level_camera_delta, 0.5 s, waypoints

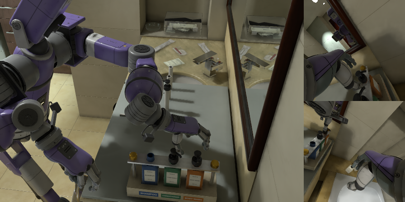R -182 645 515, 0 100 1, 91 1 -42, 50, tips 15 14 124, 24 79 125, 6 79 125, -10 40 66. L 123 688 670, 29 96 4, -95 29 -11, 57, tips 15 -12 124, 24 -85 126, 6 -84 126, -10 -40 66. Base. Camera 921, 0 60 80, 100 0 0

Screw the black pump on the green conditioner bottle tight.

R500500500500500500499t500500500i500500500m500500500r500500499 L444502513496500533502t500503500i500500500m500500500r500500500 B500500500
